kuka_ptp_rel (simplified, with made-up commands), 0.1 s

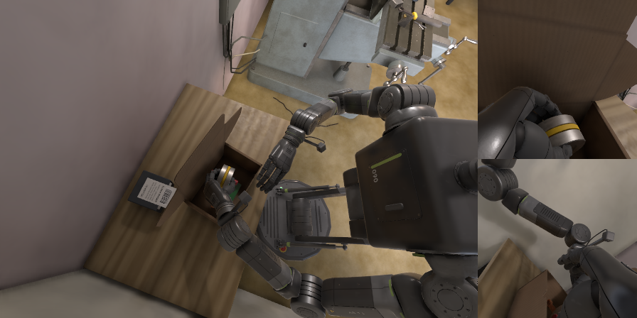R joints -3 36 -18 138 -121 44 143, 334 -62 169, 47 43 -77, 23 78 58, 96, tips 15 -12 123, 21 106 124, 4 106 125, -13 107 122, -28 104 102. L joints 36 13 -34 91 62 -64 28, 476 -65 148, -32 -67 -67, -90 43 0, 36, tips 15 -23 125, 20 -76 126, 4 -72 125, -12 -71 122, -28 -73 109. Torso joints 336. Base. Camera 493 125 869, -8 -33 -94, -99 -4 10

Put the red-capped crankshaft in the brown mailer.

L: PTP_REL {A1 -0.79, A2 -0.08, A3 -0.16, A4 -1.02, A5 0.19, A6 1.05, A7 -1.44}
L: GRIP(20.9)
